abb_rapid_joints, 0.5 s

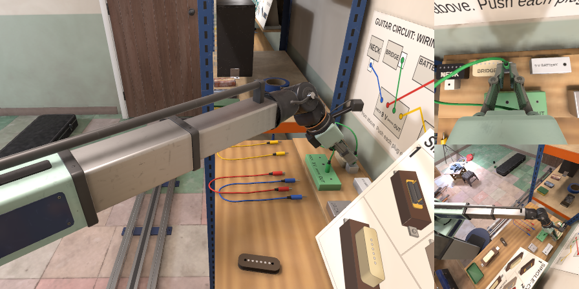R joints 73 90 168 185 -30 -56 48, 229 -927 62, -23 -65 -72, -93 36 -3, 11. Torso joints 642. Base. Camera -259 -369 510, 79 -30 -53, -37 -93 -1
MoveAbsJ [73.4,89.6,167.8,184.7,-29.7,-55.7,48.1], vmax, fine, tool0;
g_MoveTo 10.7;
Set_torso [642.3];
Set_base [0.0,0.0,0.0];

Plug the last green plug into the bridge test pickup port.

MoveAbsJ [73.5,88.5,168.5,185.4,-30.0,-55.0,48.6], vmax, fine, tool0;
g_MoveTo 0.0;
